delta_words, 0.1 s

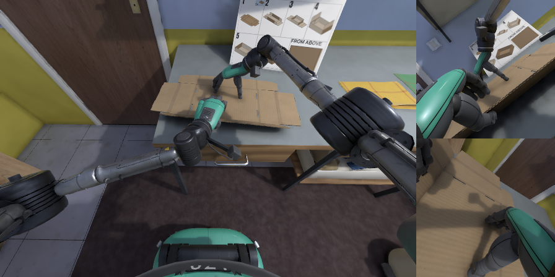R 82 423 526, -3 100 1, -94 -3 35, 96, tips 15 -9 124, 21 101 126, 4 102 126, -13 103 121, -28 100 105. L 40 385 361, 21 78 58, -28 62 -73, 35, tips 15 -22 124, 21 -71 125, 4 -71 126, -13 -72 122, -27 -74 110. Base. Head 0 44. Camera 1219, 0 82 57, 100 0 0

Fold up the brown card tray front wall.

R right 1 down 7 tipnear 1 close 15t499505502i500501500m500500500r500500500l500501499 L right 1 up 7 away 7 close 1t500500500i500500500m500500500r500500500l500500500 B500500500
